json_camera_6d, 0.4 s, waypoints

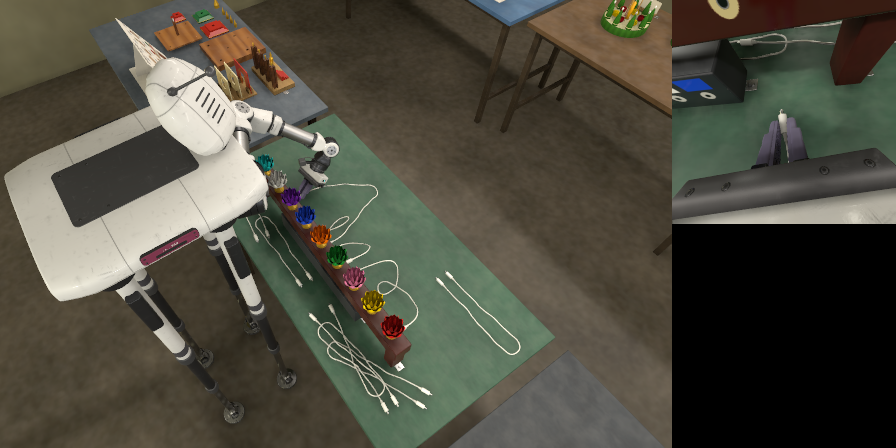R -139 -116 1818, -52 79 34, -67 -62 42, 10. Base. Camera 2248, -2 -57 -82
{"arm": {"position": [-0.139, -0.116, 1.818], "rotation": [-0.538, 0.007, -0.843, -0.665, -0.618, 0.419], "gripper": 0.010}, "base": [0.000, 0.000, 0.000]}

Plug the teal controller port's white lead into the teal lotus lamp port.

{"arm": {"position": [-0.119, -0.144, 1.794], "rotation": [-0.471, 0.172, -0.865, -0.698, -0.672, 0.247], "gripper": 0.000}, "base": [0.000, 0.000, 0.000]}
